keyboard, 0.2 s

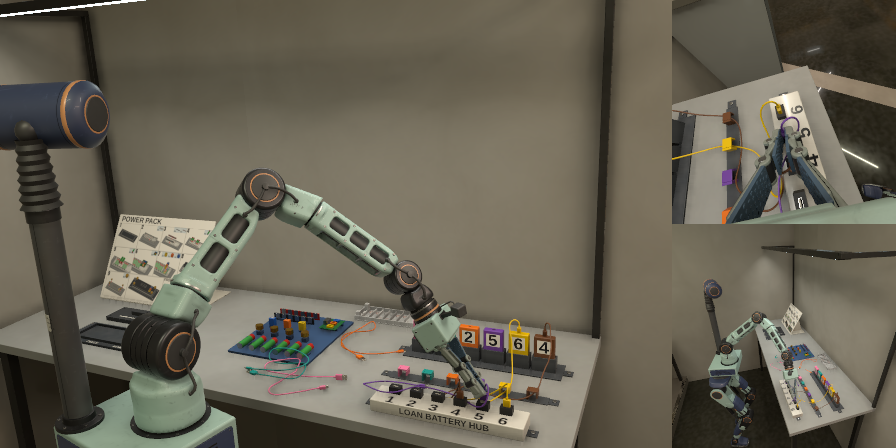R 258 714 1279, 52 82 -25, -45 1 -89, 6. Base. Camera 1644, -2 26 97, 100 6 0

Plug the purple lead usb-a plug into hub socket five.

> f5 x6
